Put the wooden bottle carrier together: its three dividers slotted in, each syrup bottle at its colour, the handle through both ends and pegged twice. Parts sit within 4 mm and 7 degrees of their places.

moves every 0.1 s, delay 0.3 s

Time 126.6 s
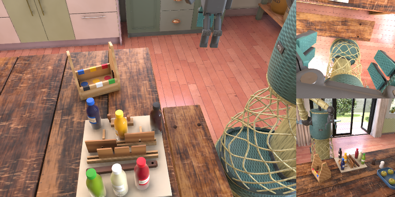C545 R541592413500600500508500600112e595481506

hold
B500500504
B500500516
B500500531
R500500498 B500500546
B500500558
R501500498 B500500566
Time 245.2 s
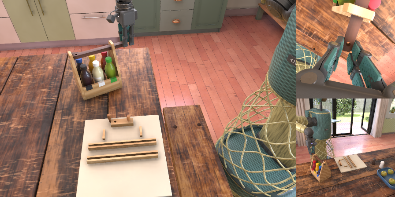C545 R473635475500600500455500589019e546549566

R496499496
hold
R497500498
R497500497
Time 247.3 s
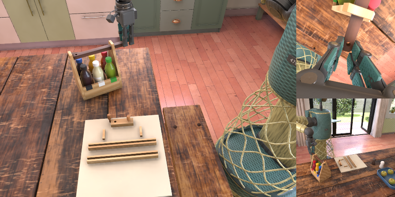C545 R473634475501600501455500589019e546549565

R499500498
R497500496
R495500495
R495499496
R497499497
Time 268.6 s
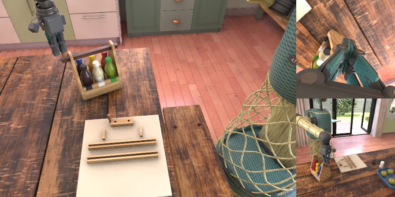C545 R410624442499600500430499571000e513555502

R498524501
hold
R499517501
R499512501
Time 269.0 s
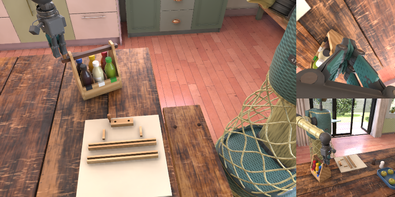C545 R410626442499600500430499571000e513555502

R501507501
R502503501
R504502502
R505503503
R504503502
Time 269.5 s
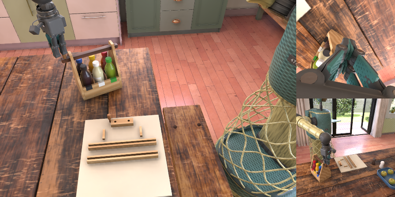C545 R411626442499600500430499571000e513554503

hold
hold
R501497500
R501490500
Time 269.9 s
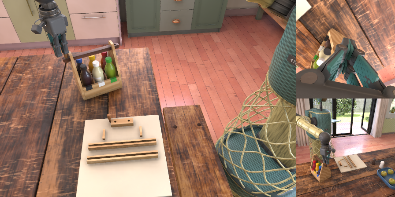C545 R412626443499600500430499571000e514553505

R503480497500498500500e502494500
R507474493500497500528e504490501
R515482485500494500500e504489502
R523496478501490500500e503493503
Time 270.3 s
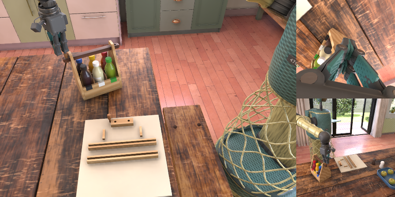C545 R412622443499600500429500570000e515552505

R525509476501485500500
R522515477500483500500
R521519479500482500500
R521520480500482499500
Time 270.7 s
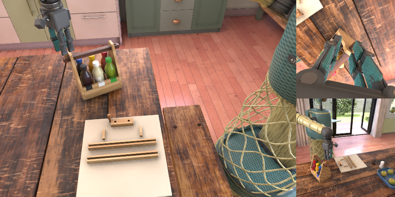C545 R419618436499600500422499562028e516549506

R521521480500482499500
R520521480500482500500e497508500
R520521480500482500500e497509500
R520521480499482500500e497509500
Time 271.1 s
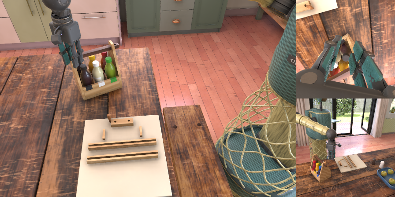C545 R429628426499600500407499536028e516549506

R520522481500482499500
R520522481500482499500
R520521480500482500500
R520521480500482500500
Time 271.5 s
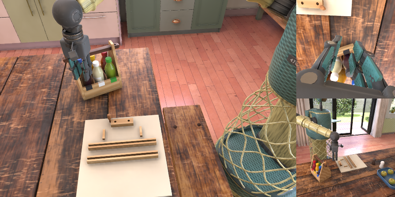C545 R437637417500600500400500510028e514553506

R520521480500482500500e496510494
R520521480500482500500e495512493
R521523480500482500500
R521524479500483500500
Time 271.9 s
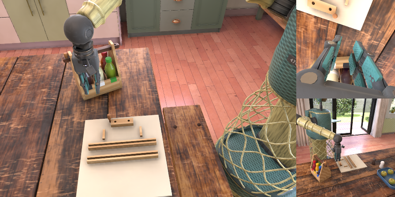C545 R446646409500600501402500483028e513556503

R522524478500486500500
R521523479500490500500
R517517484e497508491
R510510490499498500500
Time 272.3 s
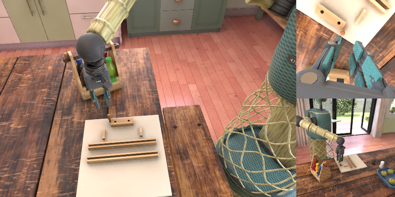C545 R455656400499600501409500459028e511560498

R505504496
R502501499500500499500
hold
R500500499
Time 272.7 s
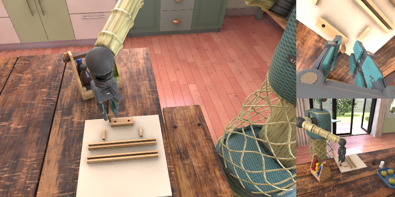C545 R460662395499600500411499454028e510562495

R500501499
R500504500
R501509500
R501516500
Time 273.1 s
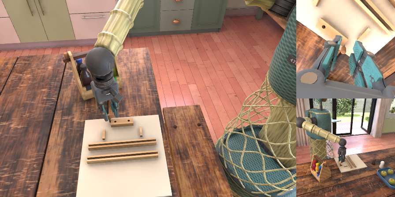C545 R460662395500600501411500455028e510562495

R501520499
R500518499
R500512500e498509500
R500506500
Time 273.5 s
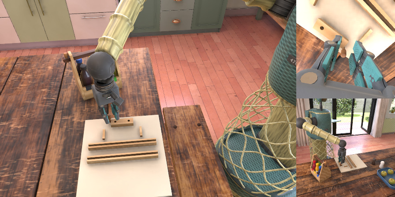C545 R460667395500600501411501455028e510564494

hold
hold
R501499500500500500472
hold
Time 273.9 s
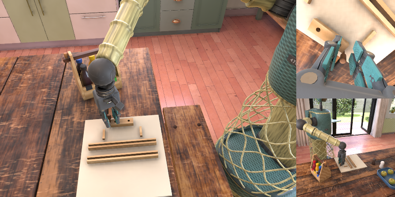C545 R460672395500600501411501455028e509567493

hold
hold
R500499500
R500494500
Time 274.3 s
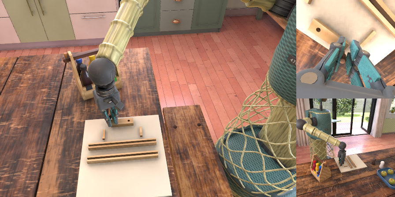C545 R460672395500600501411501455013e509567494

R500486500
R501474500500499500500
R501463502500498500500e505483509
R501456510500493500500e507481518
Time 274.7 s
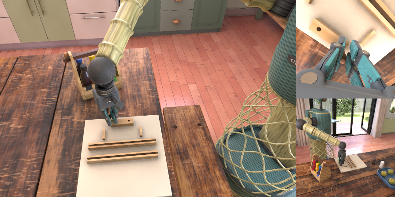C545 R460669395500600501411500455013e509566494

R502455518500487500500e508482524
R501461522500484500500e508485526
R502469523501482499500e507491525
R502476523501482499500
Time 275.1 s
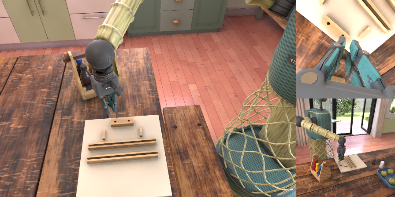C545 R460652399500600500416500445013e512558501

R502478525500481500500
R502479527500481500500
R502481528501482500500
R502483528501482500500
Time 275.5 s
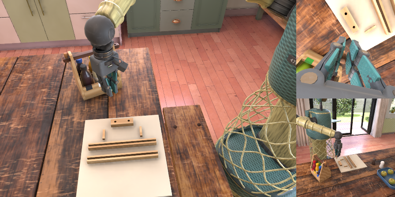C545 R461640409500600500434500425013e515554512

R502484528500481499500e509502529
R502485529500481499500e509504528
R501485530501482500500e510502527
R502485529501482500500
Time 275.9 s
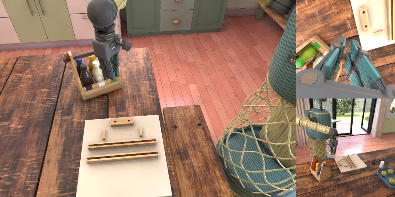C545 R462632421500600500457500410013e519553524

R503485529501482500500
R503486530500482500500
R502486530500481499500
R502486531501481499500
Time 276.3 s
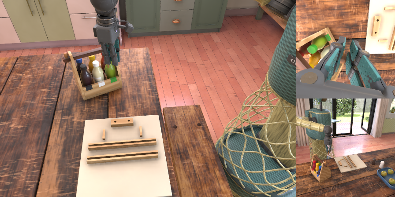C545 R462627433500600501480501402013e523553533

R502485530501482500500e512505524
R503486530501482500500e512508525
R503487531501481500500
R502489534500481500500
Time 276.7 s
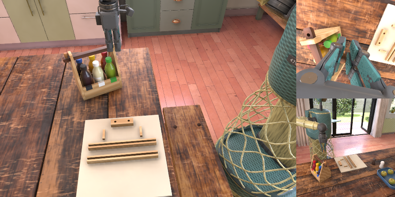C545 R463620448500600501511501401013e530554547

R503492537500483500500
R503502535501487500500
R502512529501491500500
R501515517
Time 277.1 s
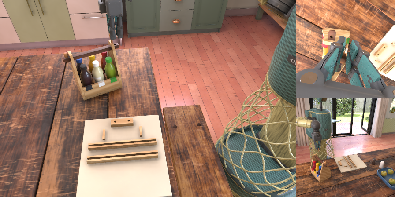C545 R465616462500600500538500407013e536558558

R501513506
R501507500500499500500
R501502499
R501500500500500500500
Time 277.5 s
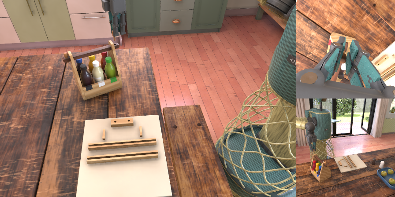C545 R465621471500600501545501411013e540561564

hold
hold
R500499499
hold
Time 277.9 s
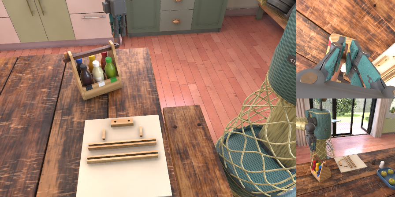C545 R465622471500600501546501411013e540561564

R499499499
hold
hold
hold
R500502498501500500500e497504498
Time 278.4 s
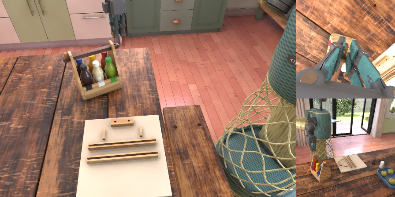C545 R465622471500600501546501411013e540561564

R500506497502500499500
R500508497
R500507498
R501506499
R501506499
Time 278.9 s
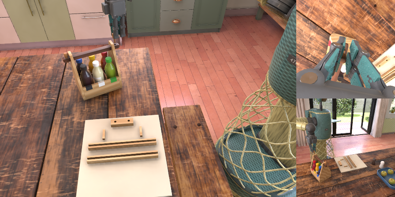C545 R465624470501600503546502411013e538562563

R500506499500500500500
hold
hold
R500508500
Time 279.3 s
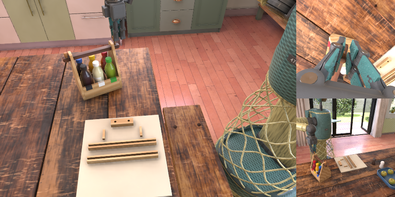C545 R465625470500600503545502411013e538563563

R499511500
R499515500
R499517501
R499519501
R500520501
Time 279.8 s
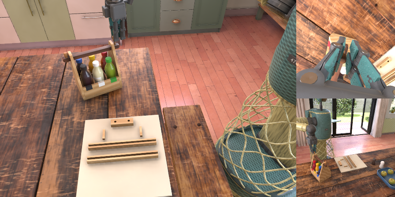C545 R465626470500600502545502411013e538563563

R500521502
R500521502
R501520502
hold
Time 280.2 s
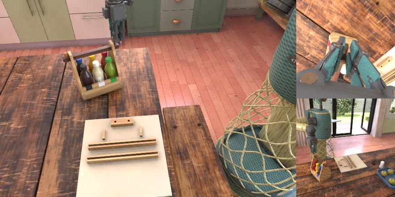C545 R464627470498600502545502411013e538563563

hold
hold
R503517503
R504518504
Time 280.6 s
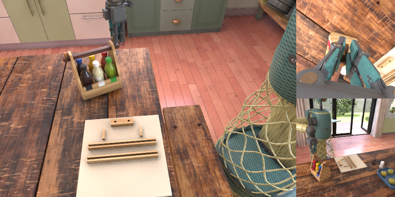C545 R464628470498600501546502411012e538564564

R504519504
R503520504
hold
R502518503
hold
